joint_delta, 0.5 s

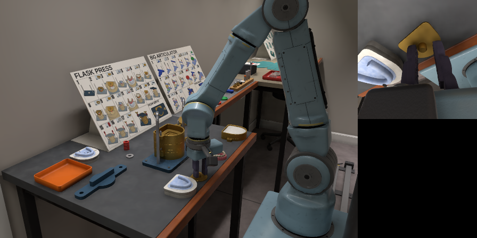R joints 1 11 18 140 -16 34 42, 353 81 18, 0 0 -100, -45 -89 0, 20. Torso joints 423. Camera 4 786 483, 47 -81 -35, -86 -51 0

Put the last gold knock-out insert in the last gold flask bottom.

R504502500502505492495480
